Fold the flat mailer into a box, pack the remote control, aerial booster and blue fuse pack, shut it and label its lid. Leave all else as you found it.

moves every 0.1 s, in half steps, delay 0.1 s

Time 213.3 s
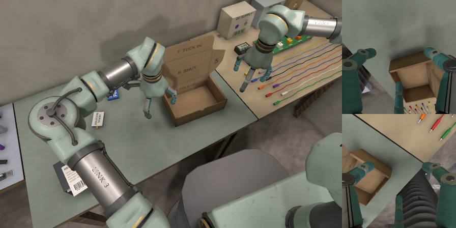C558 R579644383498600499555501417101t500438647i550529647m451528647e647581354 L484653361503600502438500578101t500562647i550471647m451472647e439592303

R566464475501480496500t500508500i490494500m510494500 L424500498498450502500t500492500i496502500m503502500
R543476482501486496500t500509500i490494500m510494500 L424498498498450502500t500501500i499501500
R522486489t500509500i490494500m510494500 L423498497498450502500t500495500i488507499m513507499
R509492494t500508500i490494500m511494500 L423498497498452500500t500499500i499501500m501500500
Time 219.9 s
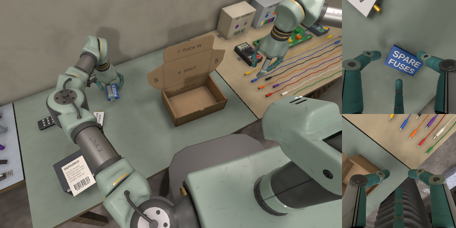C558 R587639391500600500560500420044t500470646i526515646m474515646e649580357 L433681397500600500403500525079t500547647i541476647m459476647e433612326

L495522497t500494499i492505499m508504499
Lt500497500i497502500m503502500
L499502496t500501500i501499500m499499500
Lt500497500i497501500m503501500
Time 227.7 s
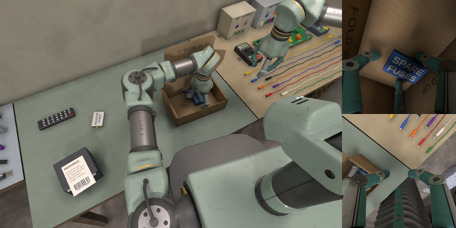C558 R587639391500600500560500420044t500470646i526515646m474515646e649580357 L532684389500600500401500513083t500547646i544474646m457475646e476616347

L500498498i501500501m499500500
L500486498i500501501m500501501
L500468498i499502501m501501501
L500436498i497502500m503502500
L499410496i496502500m504502500
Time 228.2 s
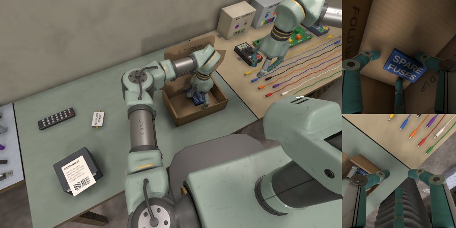C558 R587639391500600500560500420044t500470646i526515646m474515646e649580357 L532682389500600500401500513082t500546646i544475647m456475647e476615347

L497400497
L497404497t500501500m501500500
L492418493
L486430491500502500500
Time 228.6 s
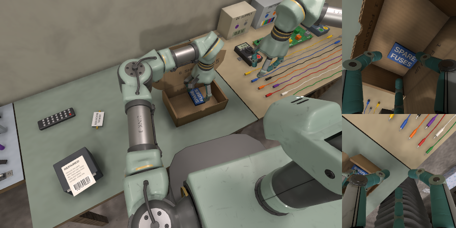C558 R587639391500600500560500420044t500470646i526515646m474515646e649580357 L532667389500600500401500513078t500547646i541476647m459476647e475604347

L473446481
L459460474500504500500
L448476467498506500500
L434486459498508500500
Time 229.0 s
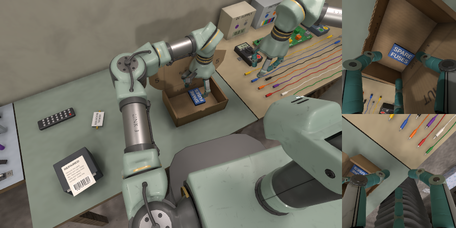C558 R587639391500600500560500420044t500470646i526515646m474515646e649580357 L527660386500600500401500515078t500547646i541476647m459476647e469599345

L417492451500508500500
L399494441500510500500
L383498436500512500500
L375500434500512500500
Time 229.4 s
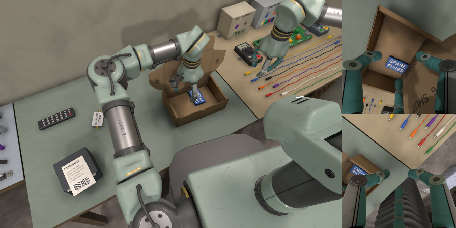C558 R587639391500600500560500420044t500470646i526515646m474515646e649580357 L513659378500600501402500520078t500547646i541476647m459476647e454598339

L370504439498512500500
L367506444498512500500
L364508450498514500500
L363510455500514500500
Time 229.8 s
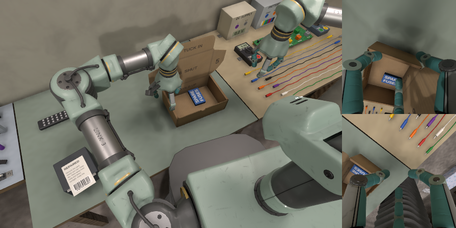C558 R587639391500600500560500420044t500470646i526515646m474515646e649580357 L495660370500600500403500525078t500547646i541476647m459476647e440598331

L361512457500514500500
L362514459500512500500
L360516461500512500500
L361516465500512500500
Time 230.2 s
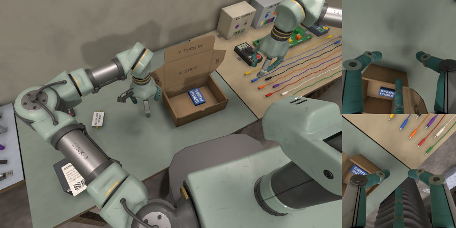C558 R587639391500600500560500420044t500470646i526515646m474515646e649580357 L471662363500600500406500533078t500547646i541476647m459476647e421599313

L360516470500512500500
L359516474500512500500
L360516478500512500500
L363516483500512502500
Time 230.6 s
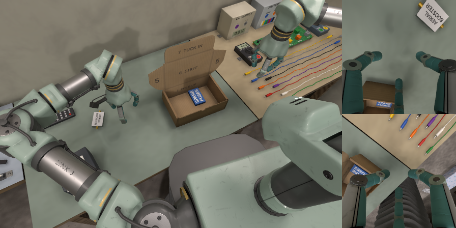C558 R587639391500600500560500420044t500470646i526515646m474515646e649580357 L449665359501600500408501539078t500547646i541476647m459476647e412601299

L377514488500512502500
L392514491500510502500
L408516494500508502500
L425522496500508502500
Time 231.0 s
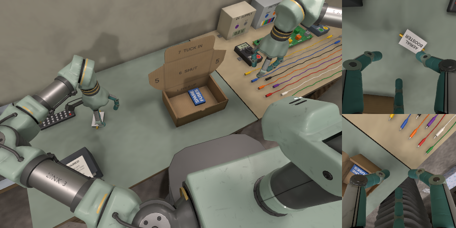C558 R587639391500600500560500420044t500470646i526515646m474515646e649580357 L431668358500600500410500545078t500547646i541476647m459476647e408602291

L444536496
L463548498
L479554498
L491550498500500500500
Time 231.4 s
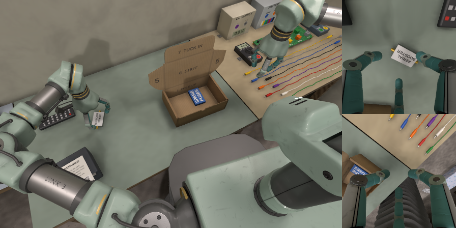C558 R587639391500600500560500420044t500470646i526515646m474515646e649580357 L423675358500600500412500547078t500547646i541476647m459476647e407605289

L498534498
hold
hold
hold
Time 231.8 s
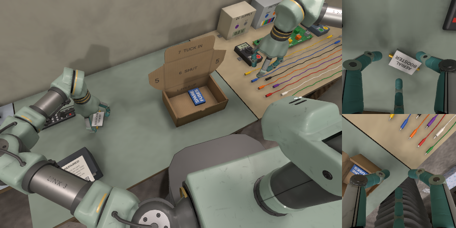C558 R587639391500600500560500420044t500470646i526515646m474515646e649580357 L423679358500600500412500547078t500547646i541476647m459476647e407608290

L502498498
hold
L502504498t500495500i496503500m504503500
L499514496
L499524496t500495500i496502500m504503500
L497532497500498500500i496502499m503502499
